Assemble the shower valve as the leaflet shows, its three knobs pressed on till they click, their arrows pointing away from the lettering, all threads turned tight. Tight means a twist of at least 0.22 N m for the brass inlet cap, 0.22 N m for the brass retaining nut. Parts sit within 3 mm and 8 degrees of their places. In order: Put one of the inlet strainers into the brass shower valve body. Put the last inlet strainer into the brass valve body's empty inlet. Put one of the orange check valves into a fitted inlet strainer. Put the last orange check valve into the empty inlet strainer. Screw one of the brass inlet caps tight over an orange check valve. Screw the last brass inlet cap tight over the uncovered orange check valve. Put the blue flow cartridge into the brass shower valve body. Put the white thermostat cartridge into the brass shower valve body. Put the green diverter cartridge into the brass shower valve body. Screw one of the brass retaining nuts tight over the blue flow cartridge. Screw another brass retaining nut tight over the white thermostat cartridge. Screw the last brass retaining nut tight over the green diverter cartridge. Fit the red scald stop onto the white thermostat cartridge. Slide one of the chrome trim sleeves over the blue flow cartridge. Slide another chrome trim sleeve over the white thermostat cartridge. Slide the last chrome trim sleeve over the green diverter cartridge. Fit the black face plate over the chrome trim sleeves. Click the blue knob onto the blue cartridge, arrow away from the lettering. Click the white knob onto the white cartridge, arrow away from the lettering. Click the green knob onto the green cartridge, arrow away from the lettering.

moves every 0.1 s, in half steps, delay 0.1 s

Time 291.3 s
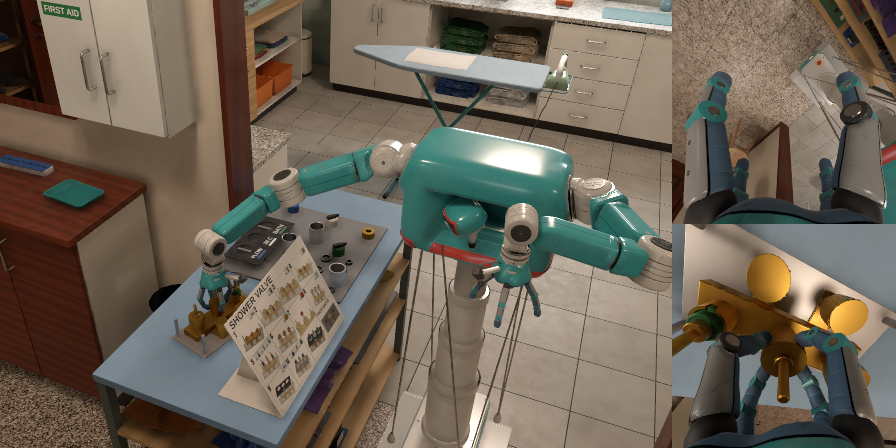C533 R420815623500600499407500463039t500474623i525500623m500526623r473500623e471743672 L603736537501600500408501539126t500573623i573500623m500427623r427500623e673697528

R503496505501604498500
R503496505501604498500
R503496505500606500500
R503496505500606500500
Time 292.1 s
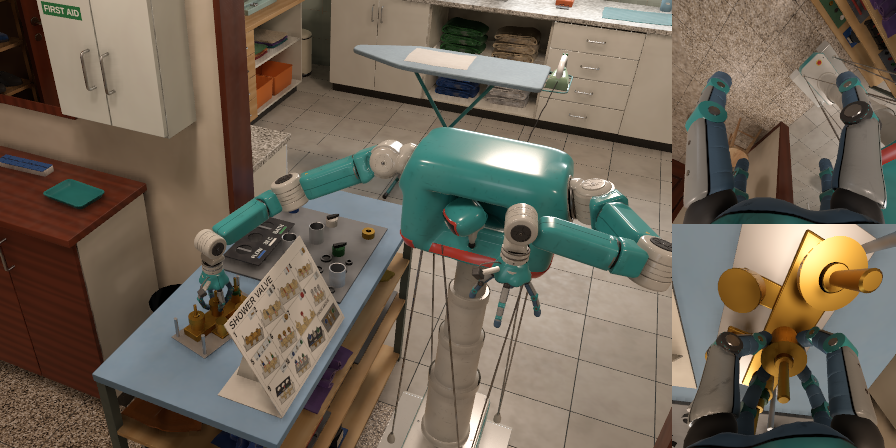C533 R420815623500600499460501591038t500474623i526500623m500526623r474500622e472747672 L603736537501600500408501539126t500573623i573500623m500427623r427500623e673697528

R503496505500524500500
hold
R503496505500504500500r523499490
hold
Rt500515494i480500491m500480491r518500493
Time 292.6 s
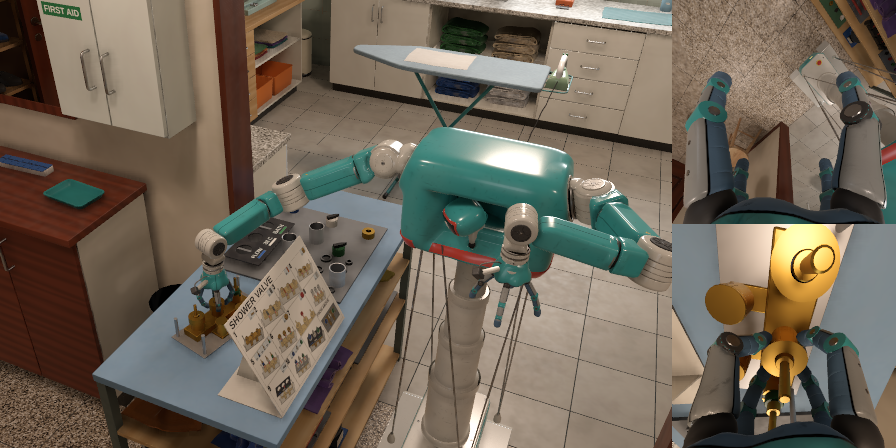C533 R420815623500600499468501595038t500474623i526500623m500526623r475500622e473747672 L603736537501600500408501539126t500573623i573500623m500427623r427500623e673697528

Rt500505498i493500498m500493498r506500498
Rt500499500i501500500m500501500r499500500
R501496502t500498500i501500500m500502500r498500500
Rt500498500i502500500m500503500r496500500
Rt500497500i503500500m500504500r496500500
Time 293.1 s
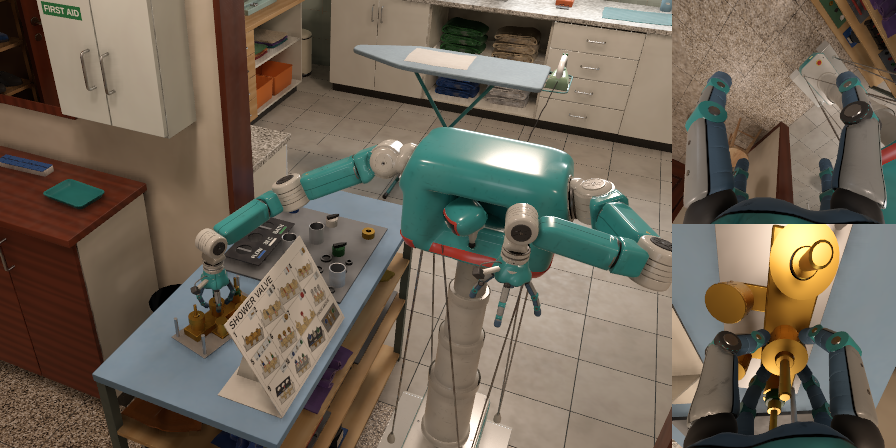C533 R420815623500600499469501595043t500471624i530500624m500528623r473500622e473747672 L603736537501600500408501539126t500573623i573500623m500427623r427500623e673697528

Rt500494499i505500499m500505500r494500500
hold
Rt500497500i502500500m500503500r497500501
hold
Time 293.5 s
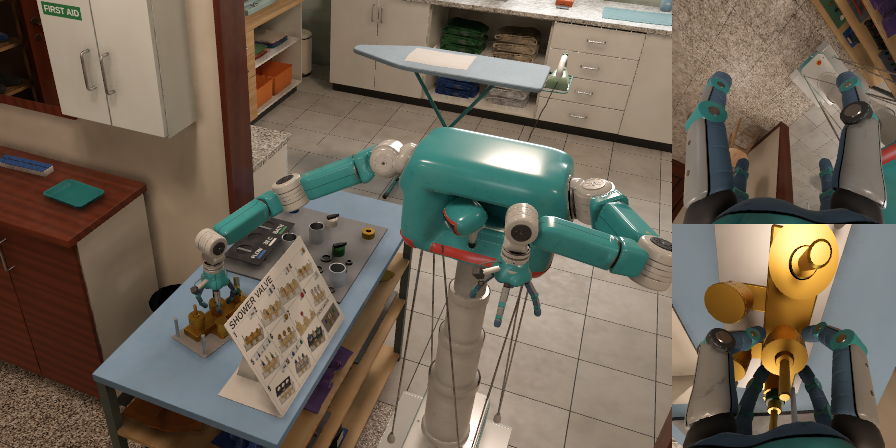C533 R420815624500600499470501595054t500466623i534500623m500533623r467500623e473747672 L603736537501600500408501539126t500573623i573500623m500427623r427500623e673697528

R500496500500498500500t500498500i502500500m500503500r497500500
R499494502500484500500i502500500r497500500
R499488502500466500500t500499500
R502482501500446500500
R502476501500428500500
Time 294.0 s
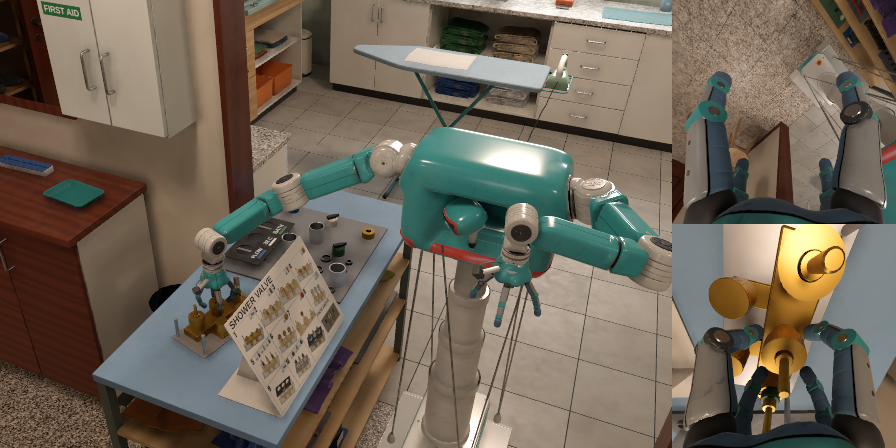C533 R420814624501600499454501589058t500464623i536500623m500535623r464500623e472745673 L603736537501600500408501539126t500573623i573500623m500427623r427500623e673697528

R501474502500418500500
R499472502500414500500
R500474500500412500500
R500472500499412502500
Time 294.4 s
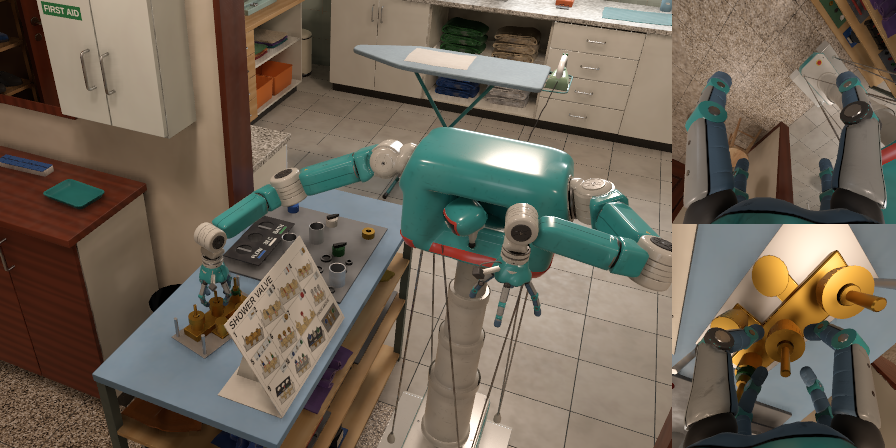C533 R420809624501600500415501553058t500464623i536500623m500536623r464500623e471743674 L603736537501600500408501539126t500573623i573500623m500427623r427500623e673697528

R500472500500414500500
R501474502500414500500
R501474502500414500500
R499472502500414500500e492474506
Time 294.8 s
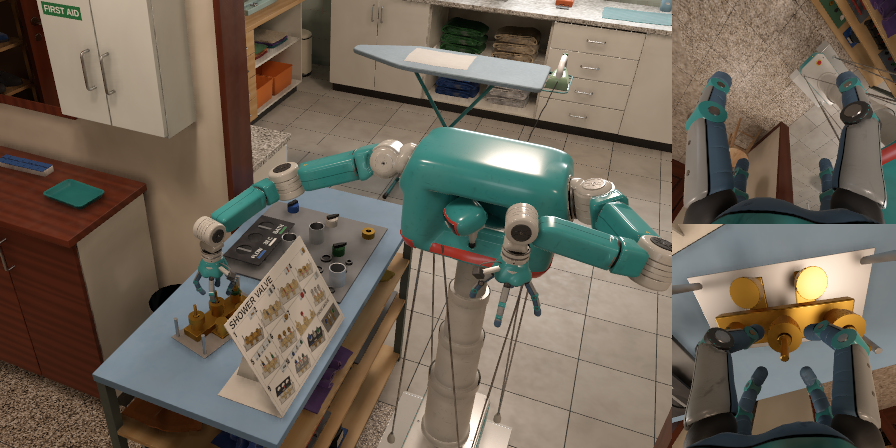C533 R420804624500600499402500482058t500464623i536500623m500536623r464500623e469737676 L603736537501600500408501539126t500573623i573500623m500427623r427500623e673697528

R500474500500416500500
R500476500500422500500
R502480501500438500500
R500484500500458500500
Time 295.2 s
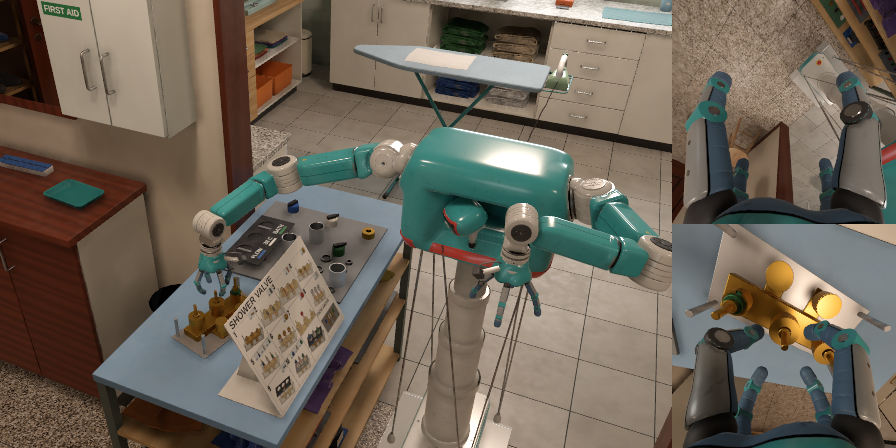C533 R420799624500600500425500434058t500464623i536500623m500536623r464500623e468734677 L603736537501600500408501539126t500573623i573500623m500427623r427500623e673697528

R501492502502480501500
R499496502500494500500
hold
R500498500500500500500
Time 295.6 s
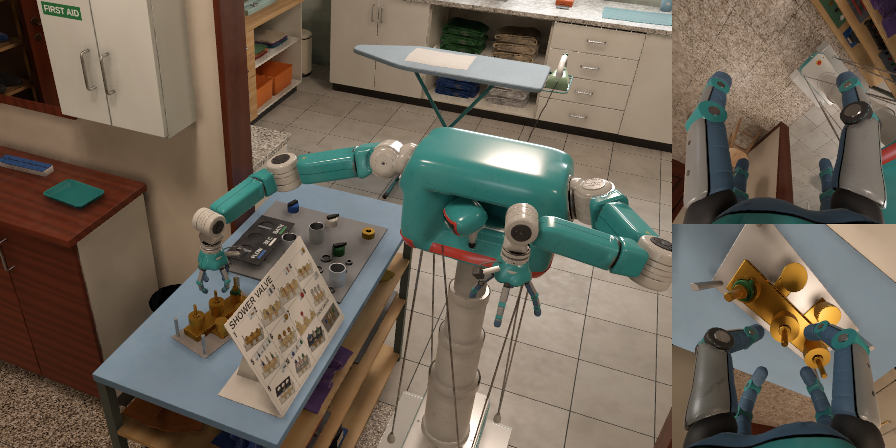C533 R420797624500600500439500420058t500464623i536500623m500536623r464500623e468733677 L603736537501600500408501539126t500573623i573500623m500427623r427500623e673697528

R502498501
R501498502
B496500501
B489500501
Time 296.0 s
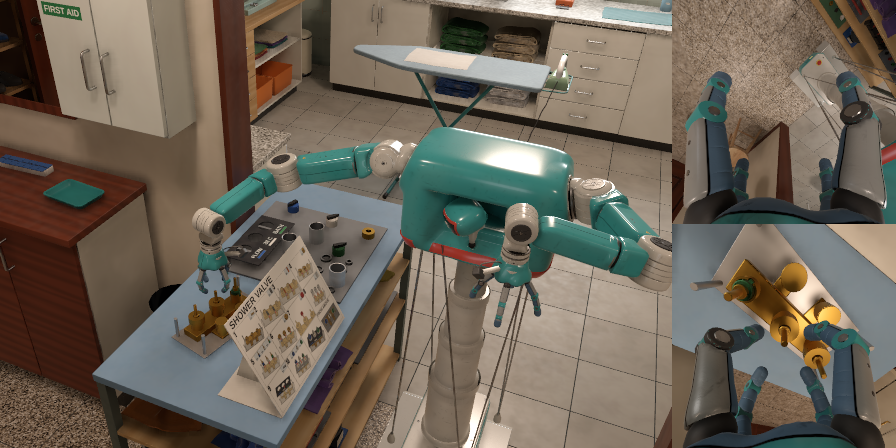C533 R420798624500600500440500420058t500464623i536500623m500536623r464500623e468733678 L603736537501600500408501539126t500573623i573500623m500427623r427500623e673697529

B481500501
B473500502
B466500503
L501496504 B459499503
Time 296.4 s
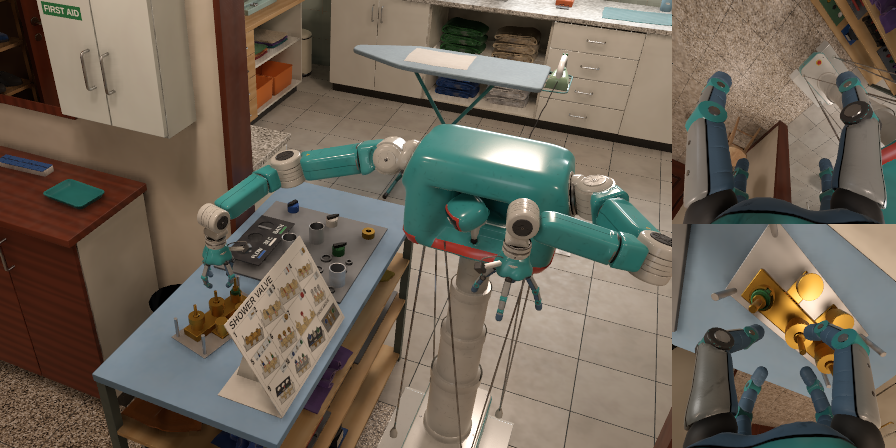C533 R423798631500600500439500421058t500464623i536500623m500536623r464500623e471733685 L606736544501600500408501539126t500573623i573500623m500427623r427500623e676697535

B452499503
B446499503
B442499502
B437499502
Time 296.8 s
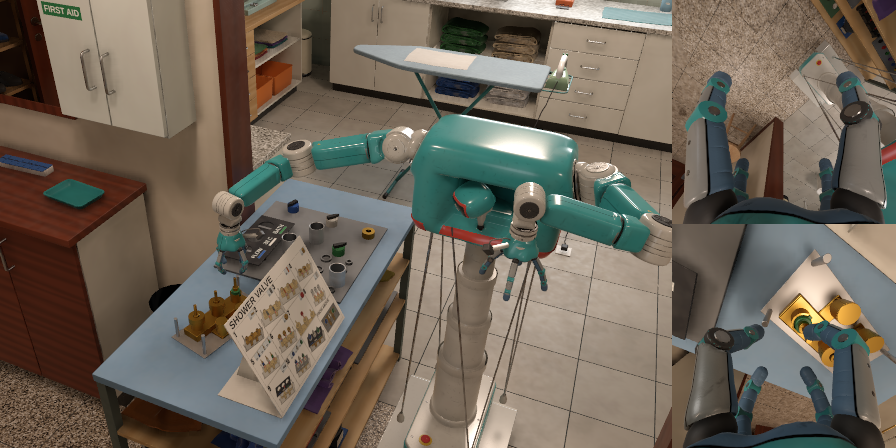C533 R433798653500600500439500420058t500464623i536500623m500536623r464500623e482733709 L615736566501600500408501539126t500573623i573500623m500427623r427500623e687697560

B433499502
B431499501
B429499501
B429499500
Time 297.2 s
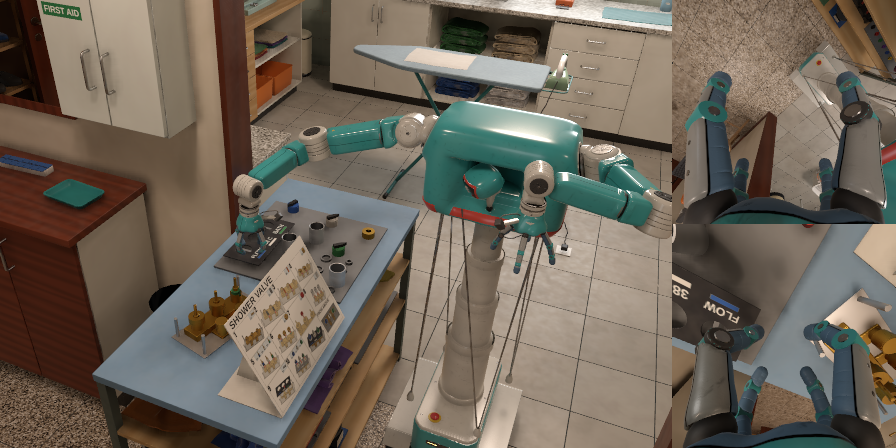C533 R444798679500600500440500420058t500464623i536500623m500536623r464500623e493733736 L627736593501600500408500539126t500573623i573500623m500427623r427500623e699697588

B429500500
B429500499
B432500499
B435500500
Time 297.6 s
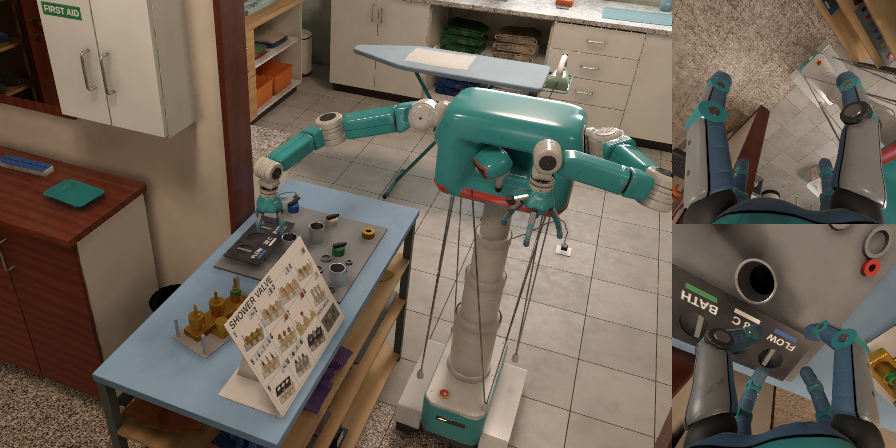C533 R456798707500600500440500420058t500464623i536500623m500536623r464500623e505733764 L639736621501600500408501538126t500573623i573500623m500427623r427500623e711697616

R500498500 B439500500
B444500500
B450500500
B456500500
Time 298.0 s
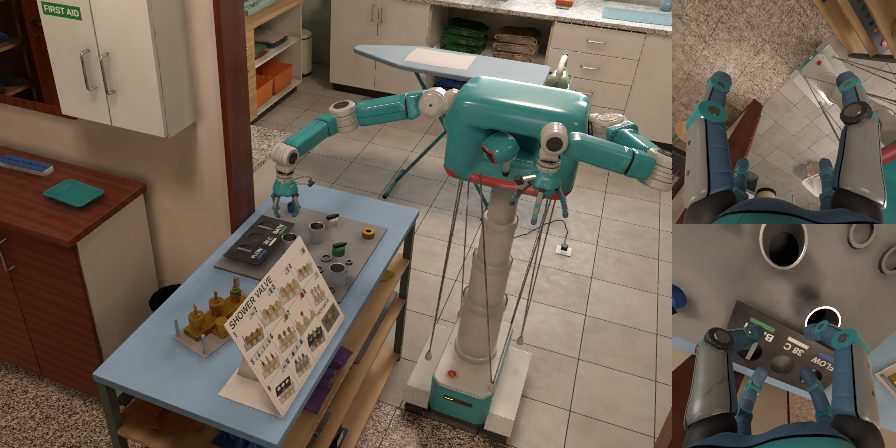C533 R466797731500600500440500420058t500464623i536500623m500536623r464500623e514733786 L649736645500600500408501538126t500573623i573500623m500427623r427500623e720697638

B463500500
B470500500
B477500500
B485500500
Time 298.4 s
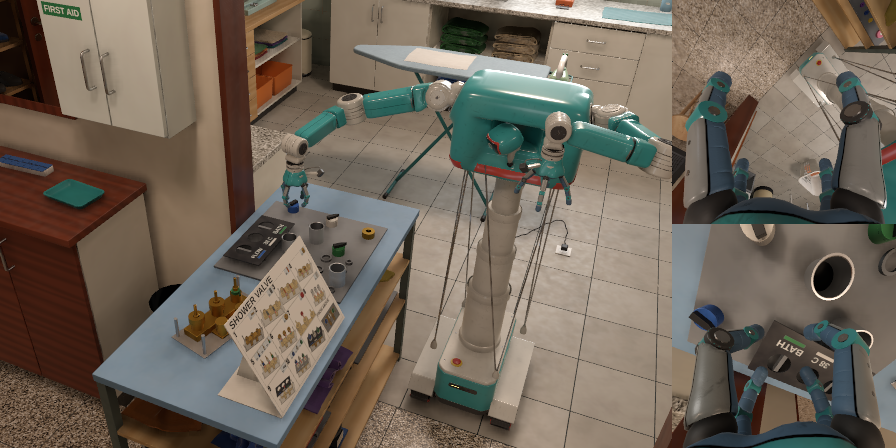C533 R472797744500600500440500420058t500464623i536500623m500536623r464500623e520733799 L655736659500600500408501538126t500573623i573500623m500427623r427500623e725697651

hold
hold
hold
hold
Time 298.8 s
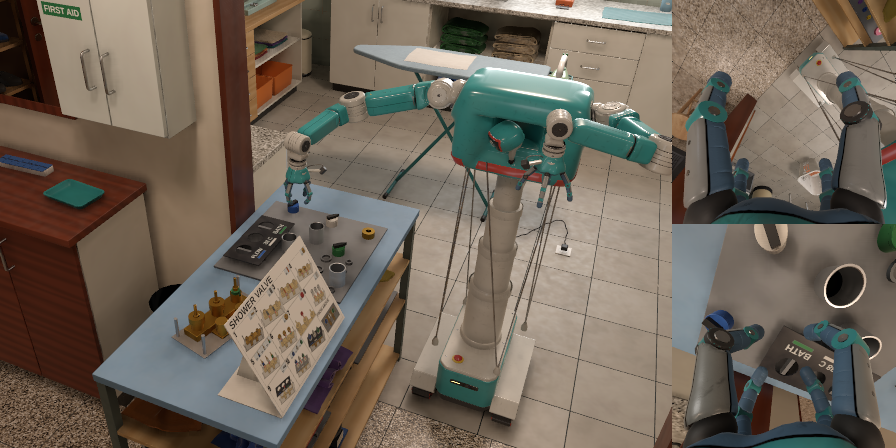C533 R473798747500600500440500420058t500464623i536500623m500536623r464500623e520733800 L656736661500600500408501538126t500573623i573500623m500427623r427500623e726697652

hold
hold
hold
R520502498500494500500
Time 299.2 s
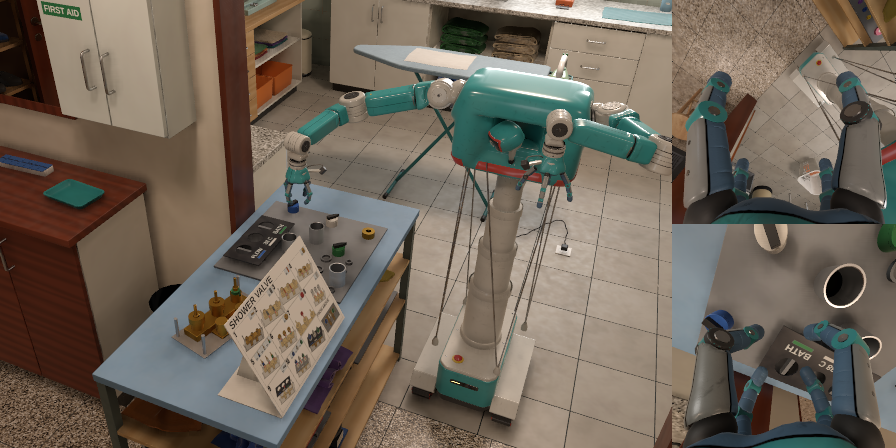C533 R473798747500600500440500420058t500464623i536500623m500536623r464500623e520733800 L656736661501600500408501538126t500573623i573500623m500427623r427500623e726697652

R545504495500488500500
R575510494500480500500
R598514488500474500500
R611518486500470500500
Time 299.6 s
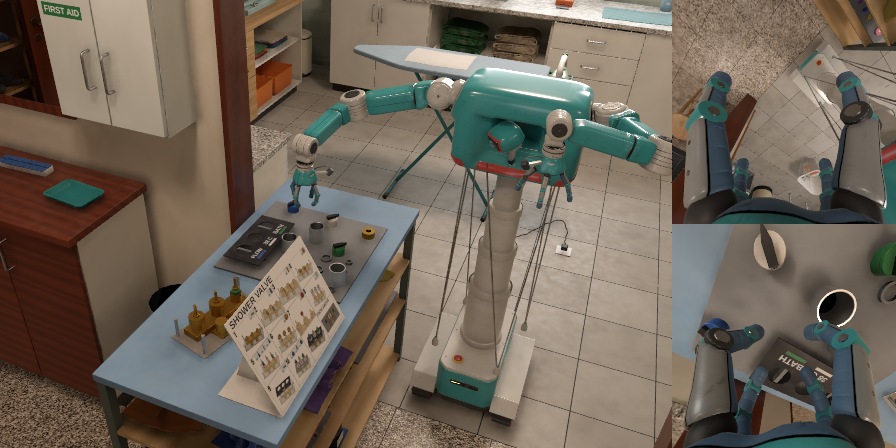C533 R485800745500600500449500414058t500464623i536500623m500536623r464500623e522732807 L656736661501600500408501538126t500573623i573500623m500427623r427500623e726697652

R615518485500468500500
R617518486500468500500
R617518486501468498500
R620520485499468498500
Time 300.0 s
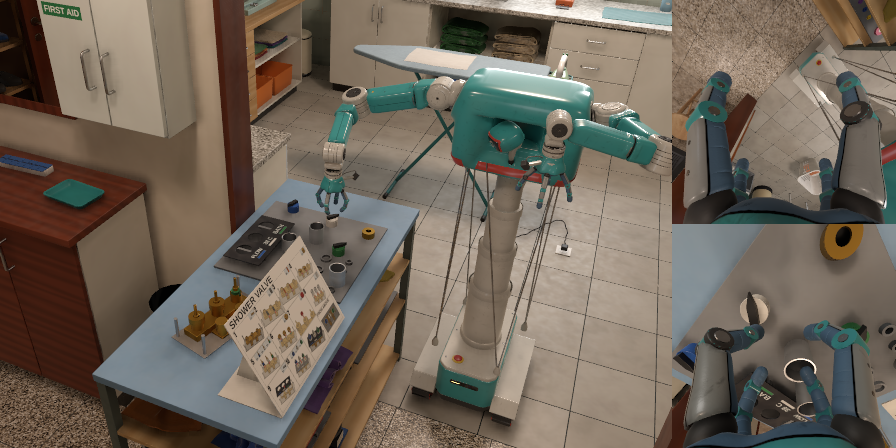C533 R507803742499600500468500405058t500464623i536500623m500536623r464500623e523733811 L656736661501600500408501538126t500573623i573500623m500427623r427500623e726697652

R617522486501468498500
R602534487500472500500
R581546489500478500500
R547550496500486500500
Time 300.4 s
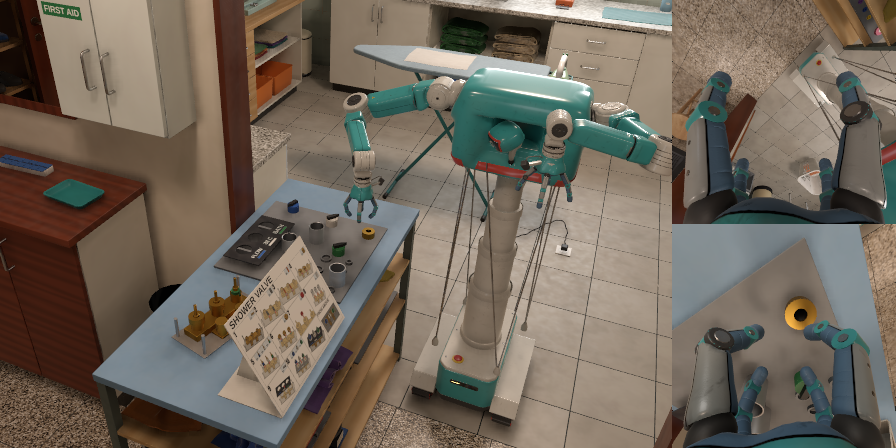C533 R534811739500600500493500400058t500464623i536500623m500536623r464500623e526743809 L656736661501600500408501538126t500573623i573500623m500427623r427500623e726697652

R517544499
R502524501
hold
R499498502
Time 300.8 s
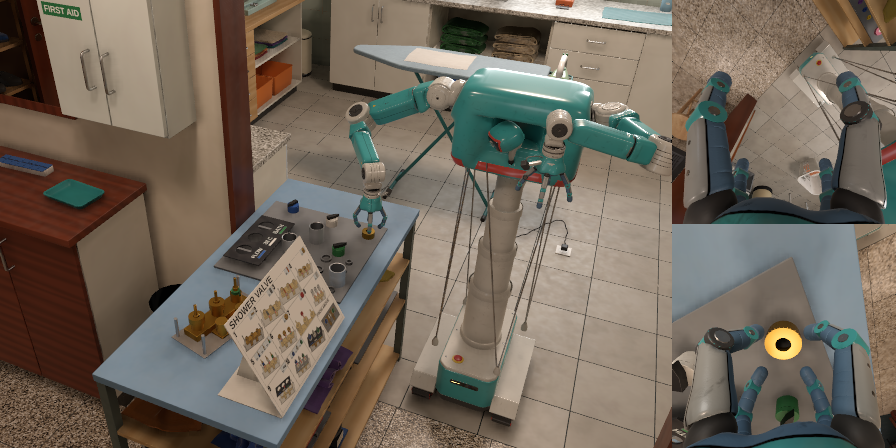C533 R537818738500600500497500400058t500464623i536500623m500536623r464500623e527747808 L656736661501600500408501538126t500573623i573500623m500427623r427500623e726697652

hold
R499498502500496500500
R499500502501476498500
R499506502501454498500
R498516501500444500500
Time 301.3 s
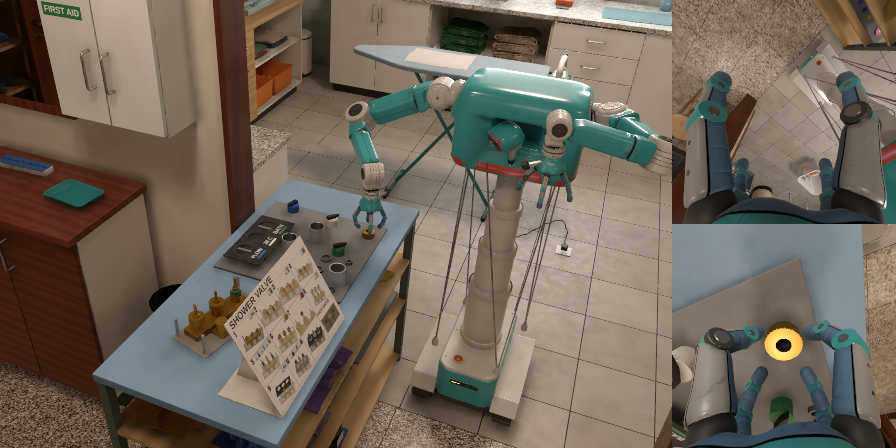C533 R537819739500600500515500401058t500464623i536500623m500536623r464500623e527745807 L656736661501600500408501538126t500573623i573500623m500427623r427500623e726697652

R498522501500446500500
R499524502500466500500
R499524502t500504500i496500500m500496500r504500500
R502514501t500505500i495500500r505500500
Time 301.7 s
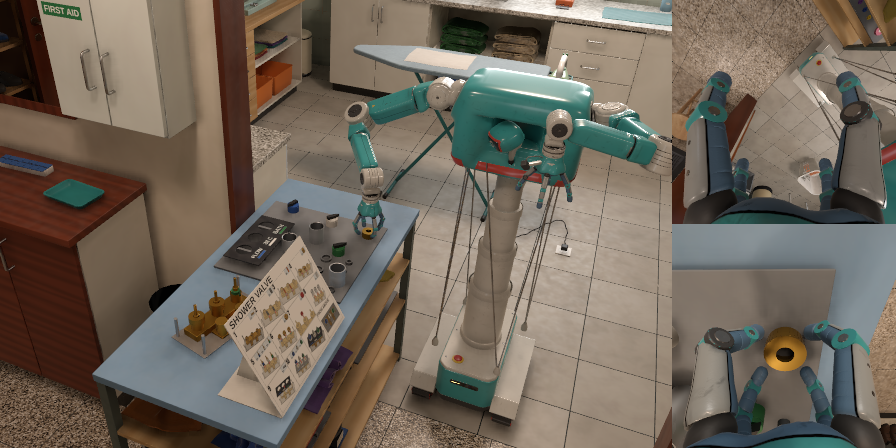C533 R537825739500600500539500408057t500465623i535500623m500535623r465500623e527746806 L656736661501600500408501538126t500573623i573500623m500427623r427500623e726697652

R502504501t500505500i495500500m500495500r505500500
Rt500505500i495500500m500496500r505500500
Rt500505500i495500500m500496500r505500500
Rt500505500i495500500m500496500r505500500
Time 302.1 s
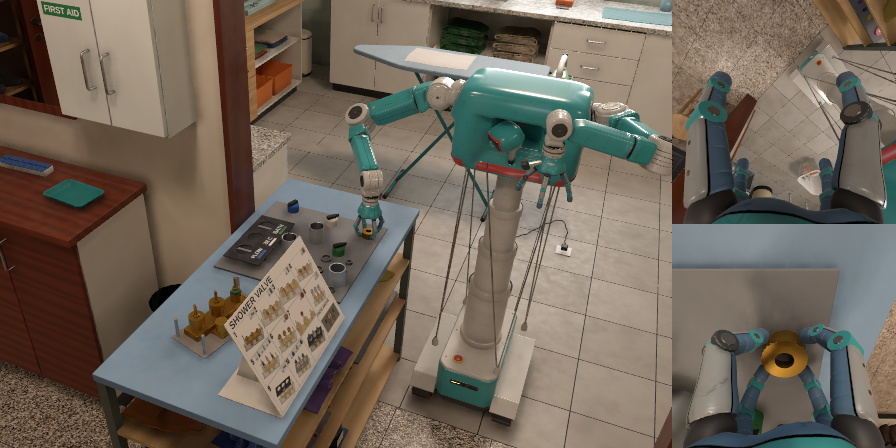C533 R537826739500600500539500408046t500471623i530500623m500530623r470500623e527747806 L656736661501600500408501538126t500573623i573500623m500427623r427500623e726697652

Rt500505500i495500500m500496500r505500500
Rt500504498i494500498m500494498r506500498
Rt500513494i482500492m500482492r519500492
Rt500520490i471500485m500471486r529500485
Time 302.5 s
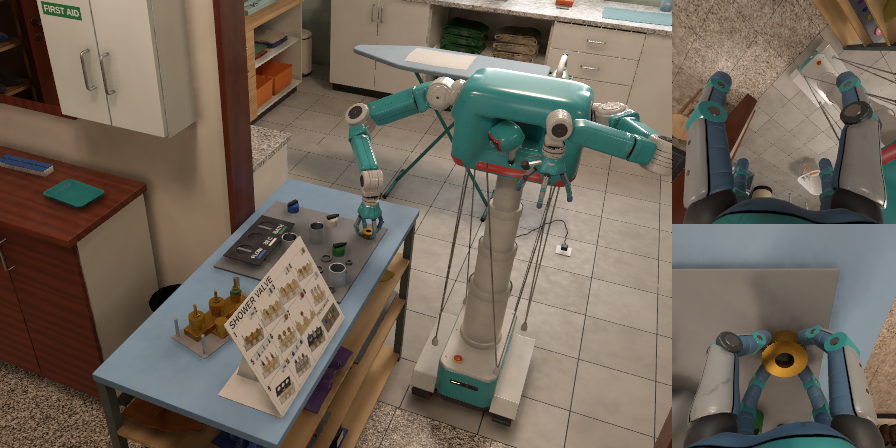C533 R537826739500600500539500408041t500474623i527500623m500528623r473500623e527747806 L656736661501600500408501538126t500573623i573500623m500427623r427500623e726697652

Rt500522489i469500483m500469484r531500483
Ri470500484
hold
hold
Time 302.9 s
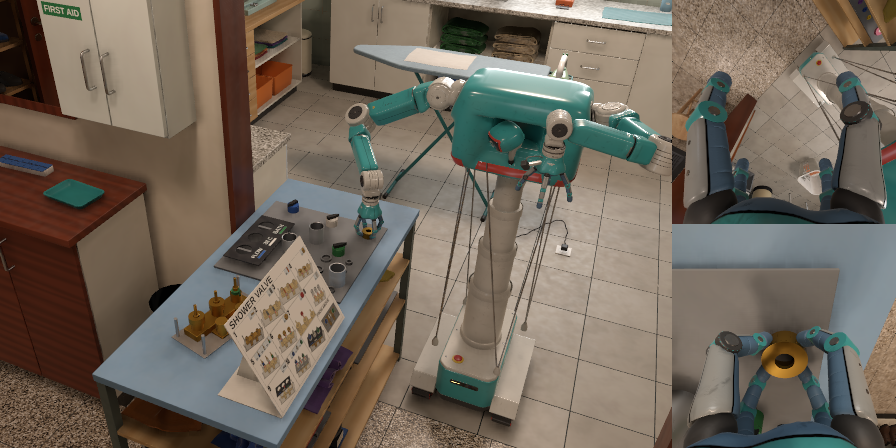C533 R537826739500600500539500408039t500475622i526500622m500527622r474500622e527747806 L656736661501600500408501538126t500573623i573500623m500427623r427500623e726697652

R499474502
R496448501500496500500
R468434501500476500500
R437434502500452500500
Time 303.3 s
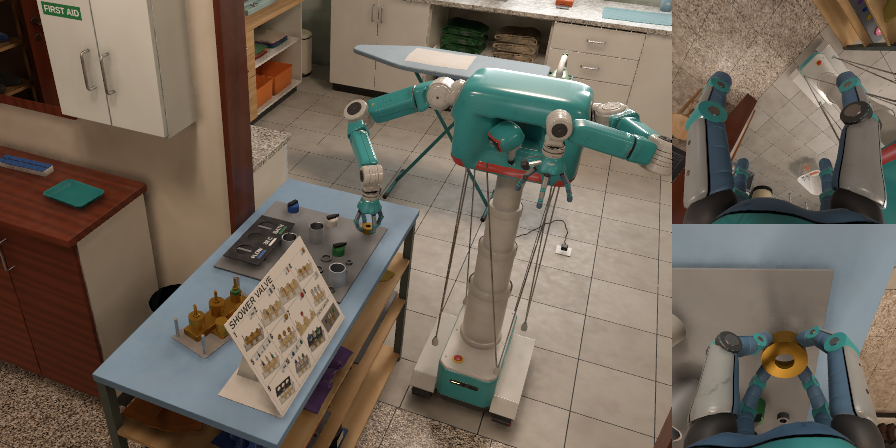C533 R534817739500600500546500411039t500475622i526500622m500527622r474500622e524740806 L656736661501600500408501538126t500573623i573500623m500427623r427500623e726697652

R409444503500430500500
R393456503500418500500
R386460503500412500500
R386460503500410500500
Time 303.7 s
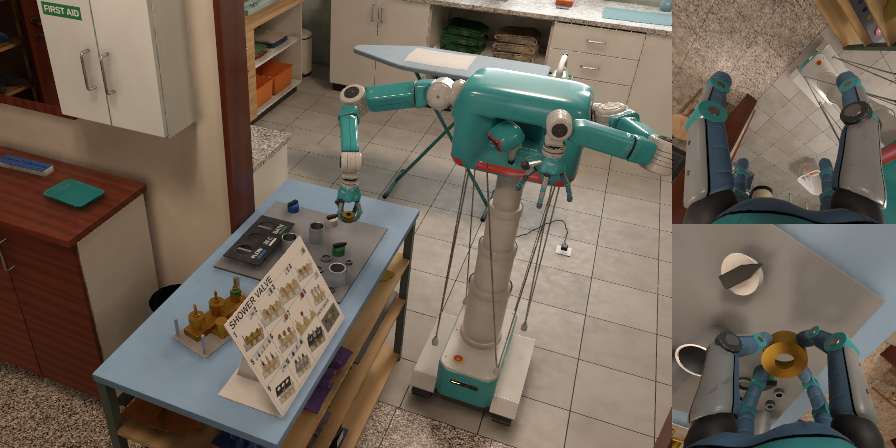C533 R515808739500600500582500443039t500475622i526500622m500527622r474500622e521729806 L656736661501600500408501538126t500573623i573500623m500427623r427500623e726697652

R388462505500412500500
R388462505500412500500
R388462503502412501500
R398466504502418501500
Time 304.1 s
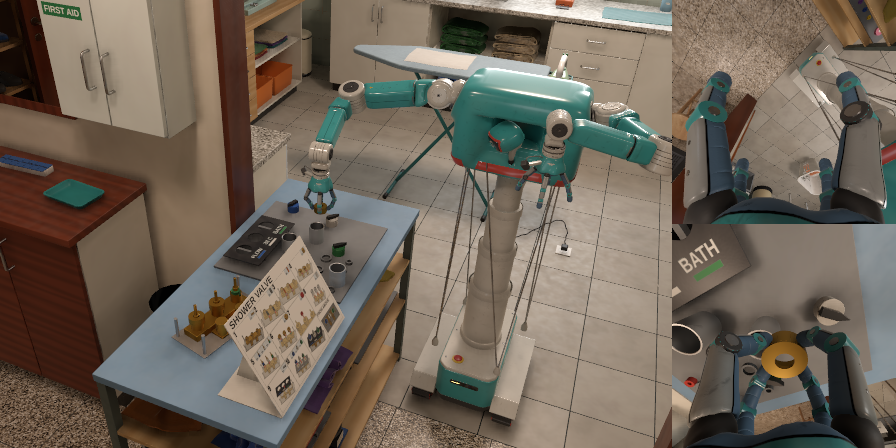C533 R487800739501600500599499513039t500475622i526500622m500527622r474500622e518724801 L656736661500600500408501538126t500573623i573500623m500427623r427500623e726697652

R422474503500436500500
R449480503499456502500
R474488503499476502500
hold
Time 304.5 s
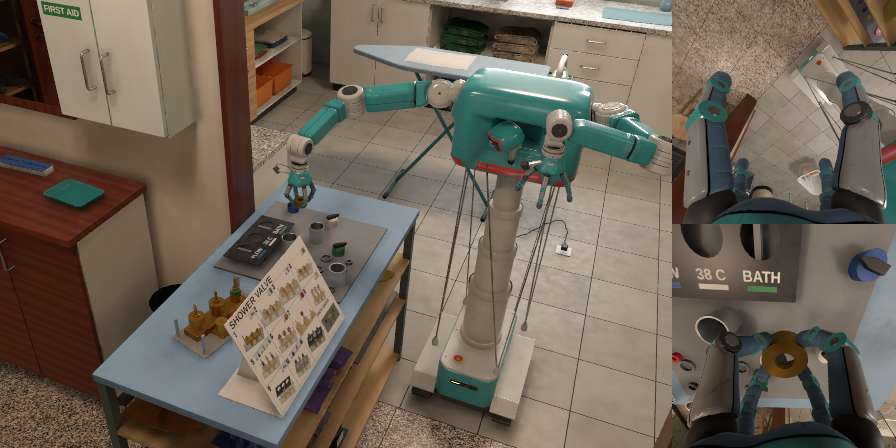C533 R475796739500600500589500545039t500475622i526500622m500527622r474500622e518725796 L656736661501600500408501538126t500573623i573500623m500427623r427500623e726697652

hold
hold
B502500500
B508500500
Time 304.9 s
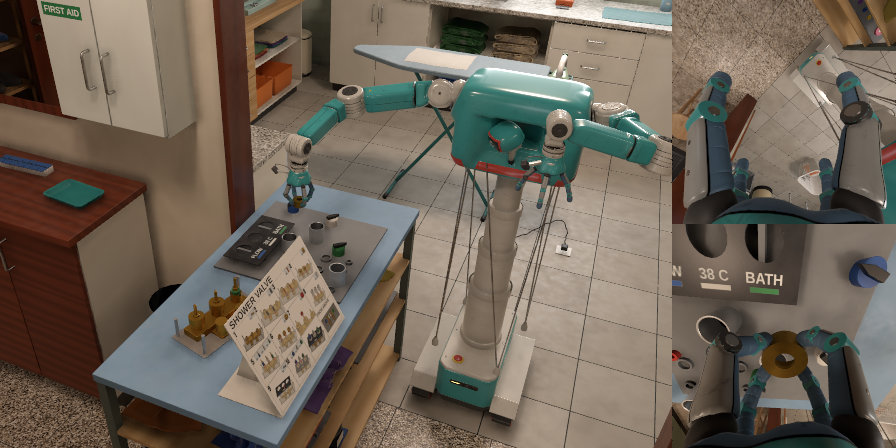C533 R475796739500600500588500547039t500475622i526500622m500527622r474500622e518725795 L656736661501600500408501538126t500573623i573500623m500427623r427500623e726697652

B517500500
B526500500
B535500500
B543500500
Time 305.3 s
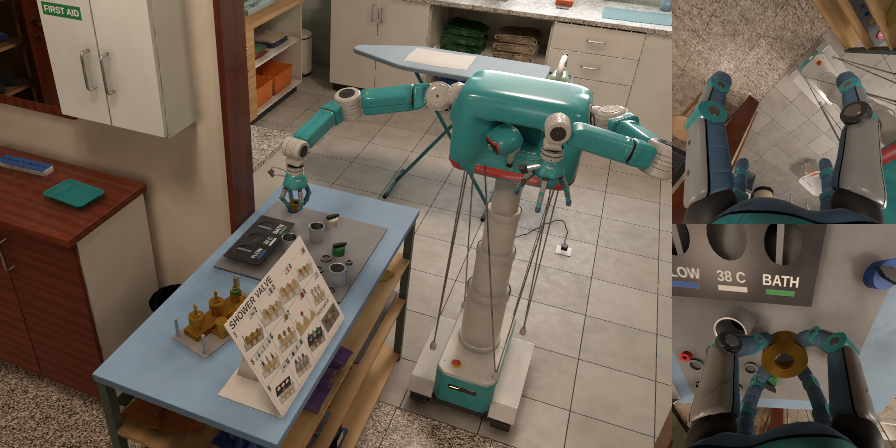C533 R470796729500600500588500547039t500475622i526500622m500527622r474500622e513725785 L652736651500600500408501538126t500573623i573500623m500427623r427500623e722697642

B550500500
B556500500
B562500500
B566500500
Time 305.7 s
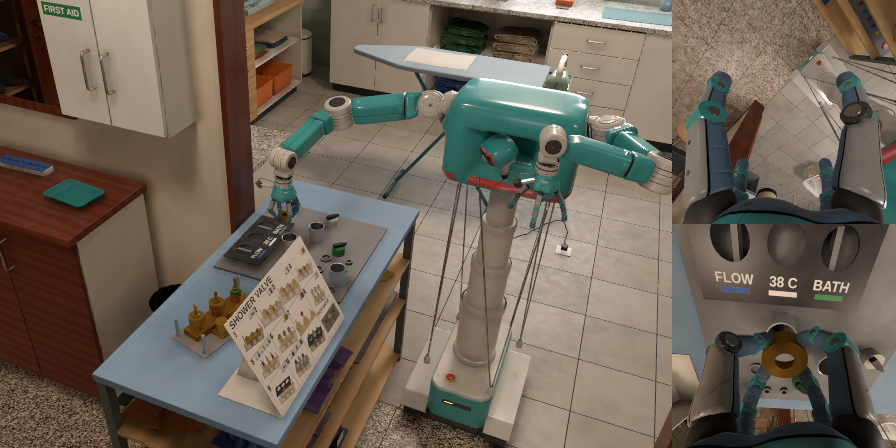C533 R461796707500600500588500547039t500475622i526500622m500527622r474500622e504725763 L643736629500600500408501538126t500573623i573500623m500427623r427500623e712697620

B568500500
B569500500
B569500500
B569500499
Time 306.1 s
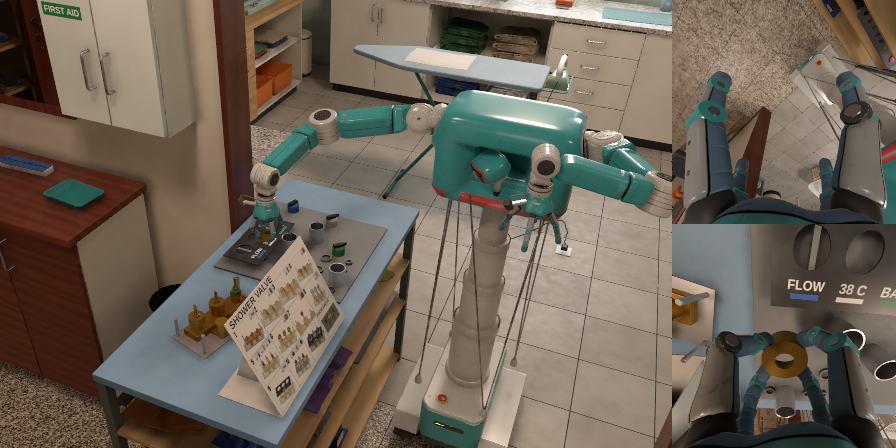C533 R449796680500600500588500547039t500475622i526500622m500527622r474500622e492725735 L631736601501600500408501538126t500573623i573500623m500427623r427500623e701697592

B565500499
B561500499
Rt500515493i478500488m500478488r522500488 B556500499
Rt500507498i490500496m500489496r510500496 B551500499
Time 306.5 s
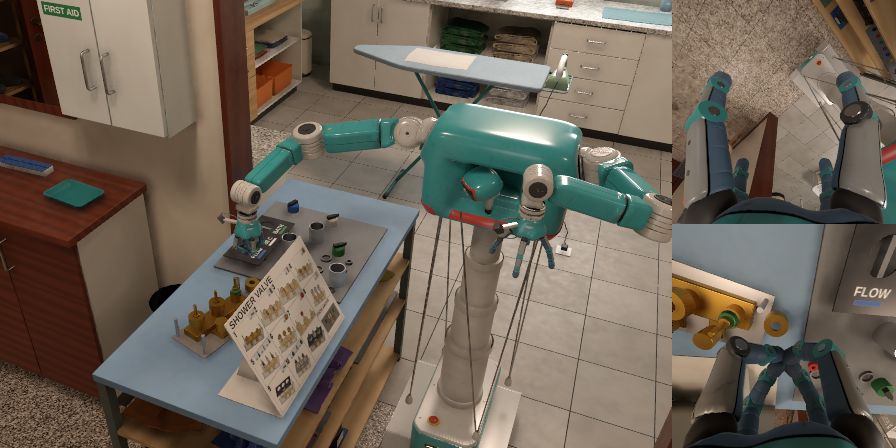C533 R439796655500600500588500547002t500492615i505500613m500507614r495500613e482725711 L620736576501600500408501538126t500573623i573500623m500427623r427500623e690697568

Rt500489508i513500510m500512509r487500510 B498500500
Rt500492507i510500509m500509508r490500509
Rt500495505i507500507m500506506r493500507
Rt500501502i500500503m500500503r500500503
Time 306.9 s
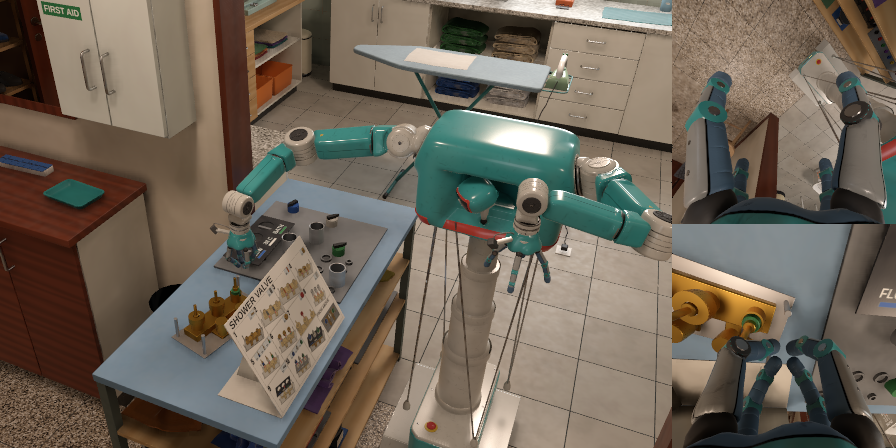C533 R440795658500600499589501546018t500484622i514500623m500515622r486500622e482723715 L622735579500600499408500539126t500573623i573500623m500427623r427500623e691696568

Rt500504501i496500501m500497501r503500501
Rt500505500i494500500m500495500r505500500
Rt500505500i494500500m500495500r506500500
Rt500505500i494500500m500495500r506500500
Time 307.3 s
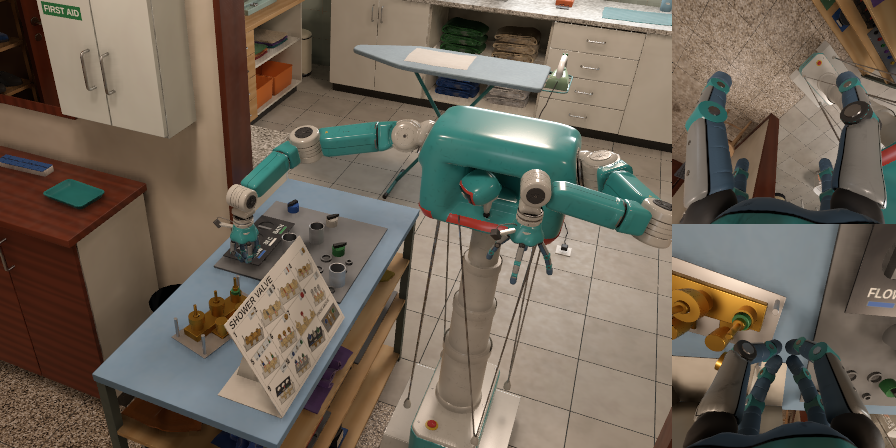C533 R438798652501600501588498547009t500489623i510500624m500511623r490500624e482726711 L619738572501600502408501538126t500573623i573500623m500427623r427500623e690697568

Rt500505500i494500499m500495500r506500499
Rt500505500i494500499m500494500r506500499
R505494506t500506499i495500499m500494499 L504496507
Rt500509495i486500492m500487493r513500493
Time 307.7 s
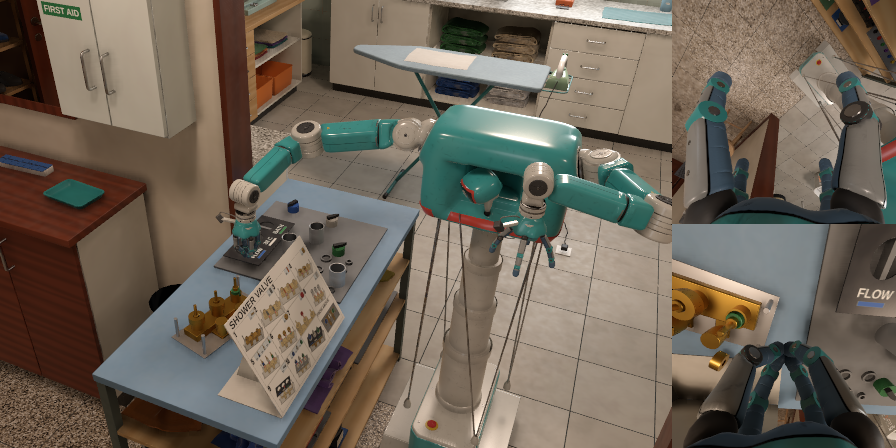C533 R440794659500600499588501547003t500492624i507500625m500509625r493500625e482724713 L622734581500600498408500539126t500573623i573500623m500427623r427500623e691697568

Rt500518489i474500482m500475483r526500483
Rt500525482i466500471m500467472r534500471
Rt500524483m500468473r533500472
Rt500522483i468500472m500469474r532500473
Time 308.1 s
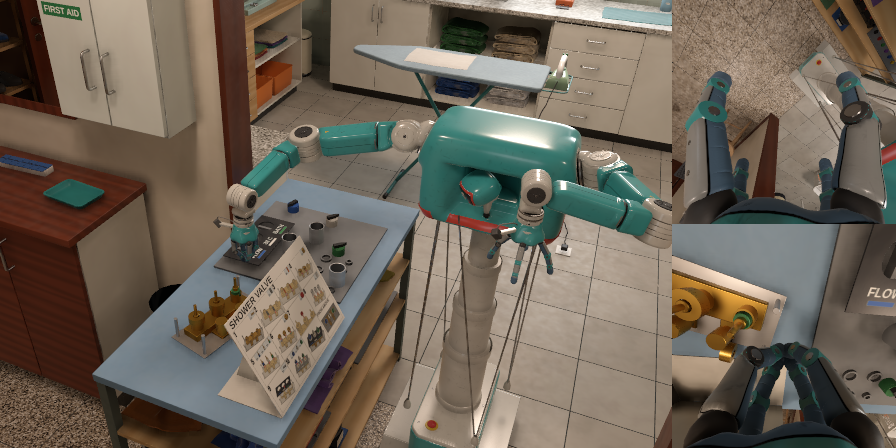C533 R440795656500600500588500547000t500494624i505500624m500506623r495500624e482725711 L621736578500600500408501538126t500573623i573500623m500427623r427500623e691697568

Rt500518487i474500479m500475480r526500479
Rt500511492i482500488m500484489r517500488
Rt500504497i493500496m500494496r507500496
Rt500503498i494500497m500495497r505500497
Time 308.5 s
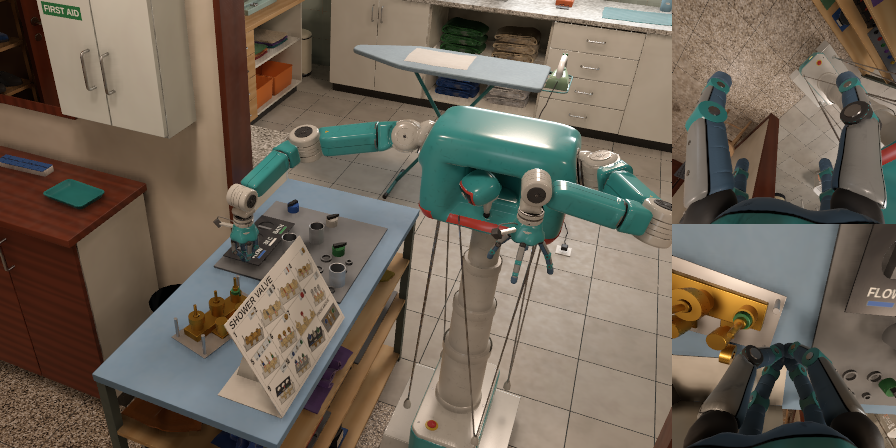C533 R439796655500600500588500547000t500494623i505500624m500507623r494500624e482725711 L621736576501600500408501538126t500573623i573500623m500427623r427500623e691697568

Rm500495497
Rt500504497i494500496
R513504500499508498500t500500498i498500498m500498498r502500498
R534510500497522495500t500487500i513500500m500512500r487500500
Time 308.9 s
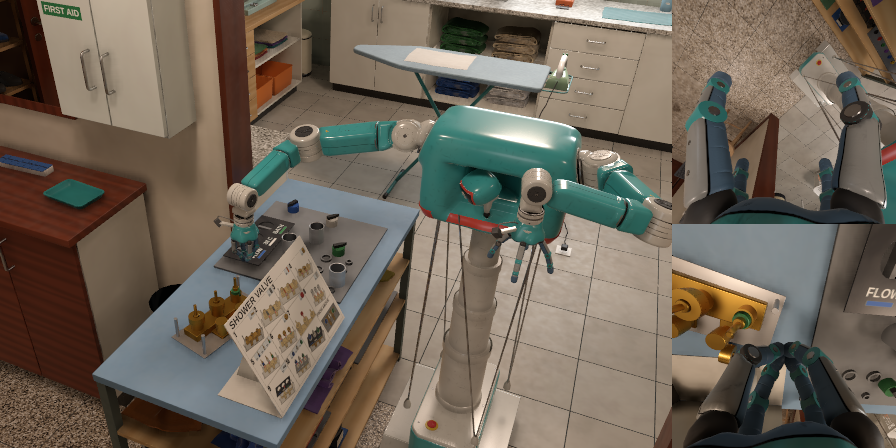C533 R440796655501600500589499545003t500492623i507500624m500508624r493500624e482725712 L621736577501600500408501538126t500573623i573500623m500427623r427500623e691697568

R552516499495534494500t500477500i528500500m500526500r473500500
R561518498496542493500t500474500i530500500m500528500r471500500
R564520497495544490500i521500500m500520500
R564522497495544490500i510500499
